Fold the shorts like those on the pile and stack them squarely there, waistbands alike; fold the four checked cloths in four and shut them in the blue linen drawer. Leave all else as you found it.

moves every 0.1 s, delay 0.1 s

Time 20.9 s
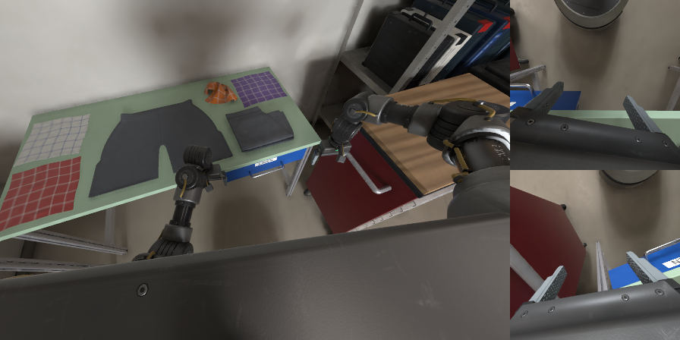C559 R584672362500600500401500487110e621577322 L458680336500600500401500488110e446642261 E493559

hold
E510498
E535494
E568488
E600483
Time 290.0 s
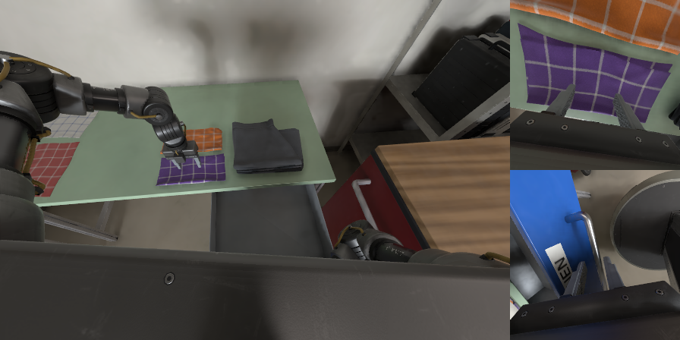C558 R524688248494587549508549413032e581638274 L437659353500600500600500509070e395553326 E503558

R501492494496500499500 L500509501
R501493494496500500500 L500507501
R500495497
L500502500
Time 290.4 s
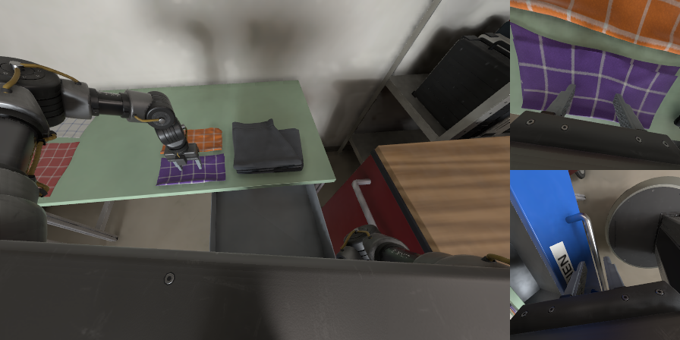C558 R524685246495590543508544410032e585639272 L437662353500600500600500509070e396556327 E503558

hold
hold
hold
L501500500
L501502500
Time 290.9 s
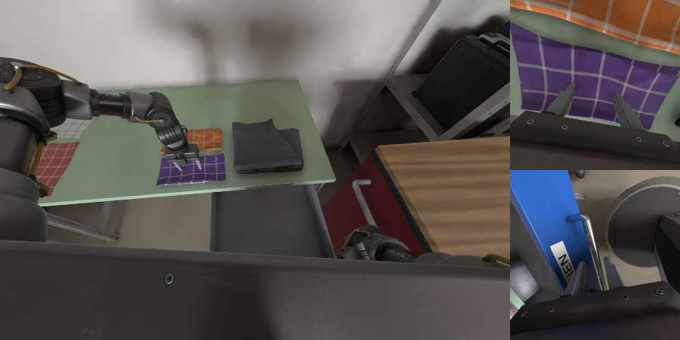C558 R524685246495590543508544410032e585639271 L437663353500600500600500509070e396556327 E503558

L501504500
L500505500
L500504500
L501504500
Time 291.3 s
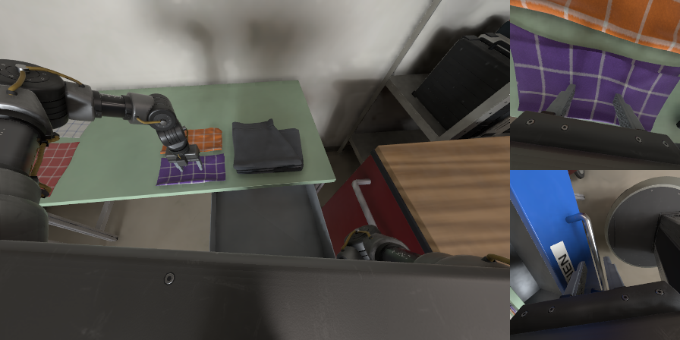C558 R524685246495590543508544410032e585639271 L437664353500600500600500509070e396557327 E503558

L501504500
L501505500
L500505500
L500505499
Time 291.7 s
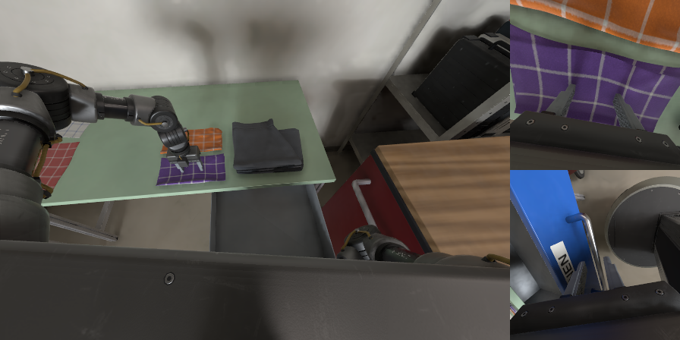C558 R524685246495590543508544410032e585639271 L437666353500600500600500509070e397558327 E503558

hold
L500505500
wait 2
L500505499500500500495
hold
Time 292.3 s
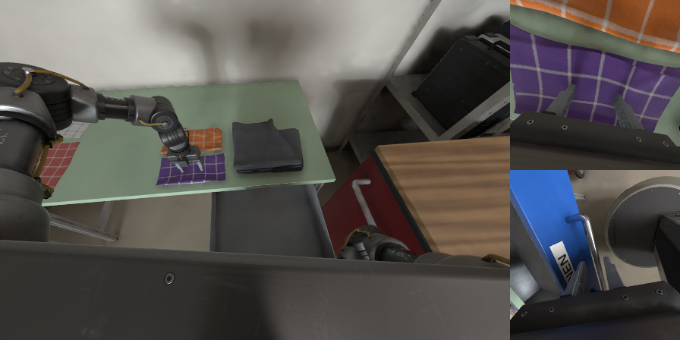C558 R524685246495590543508544410032e585639272 L437666354500600500600500509070e397559327 E503558

hold
L499504499
L499504499500500500494
hold
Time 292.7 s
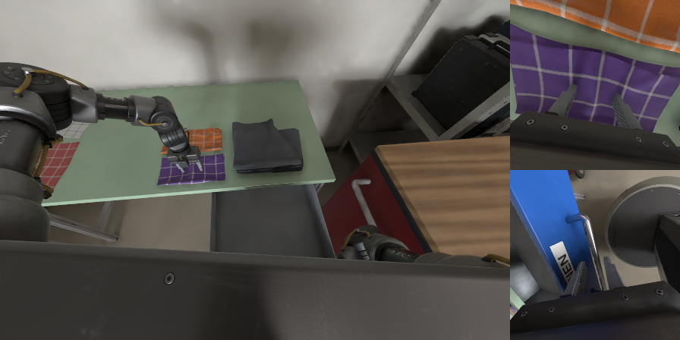C558 R524685246495590543508544410032e585639272 L437666353500600501600500509060e397559327 E503558

R500500500 L499504500500500500495
hold
L499505500499500500494
hold
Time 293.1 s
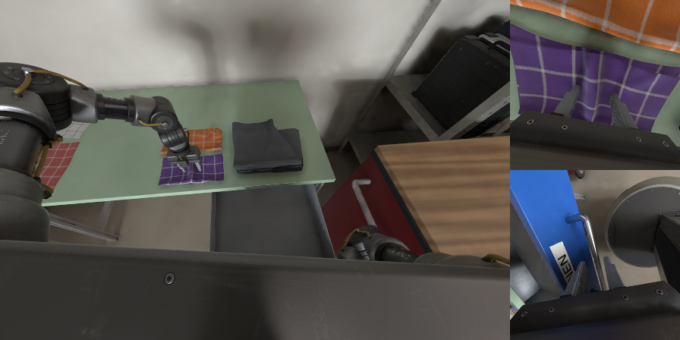C558 R524685246495590543508544410032e585639272 L437666353500600501600500509050e397559327 E503558

L500504499500500500495
hold
L499505499500500500494
hold
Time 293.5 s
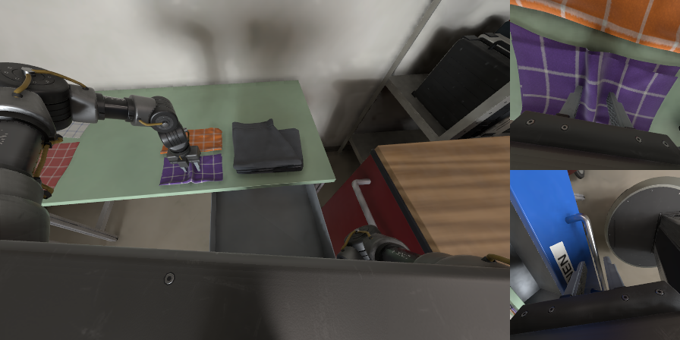C558 R524685246495590543508544410032e585639272 L437666353500600501600500509040e397559327 E503558

L499504499499500500495
hold
L499505499500500500494
hold
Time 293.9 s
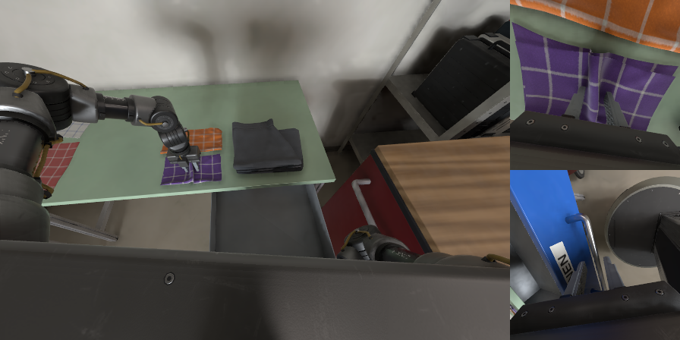C558 R524685246495590543508544410032e585639272 L437666353500600500600500509030e397559327 E503558

L499504499500500500495
hold
L499505500499500500494
hold
